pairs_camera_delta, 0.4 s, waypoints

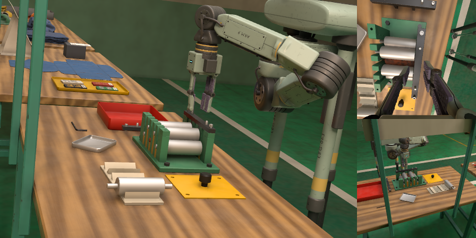R 57 -42 1700, -13 97 21, 91 3 41, 34. Base. Camera 474, 13 -97 -22

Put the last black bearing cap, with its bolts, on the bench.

position x=+2 y=+36 z=-2 rotation rx=-1.1 ry=+5.3 rz=+0.9 | base forward=+0 left=+0 turn_left=+0.0
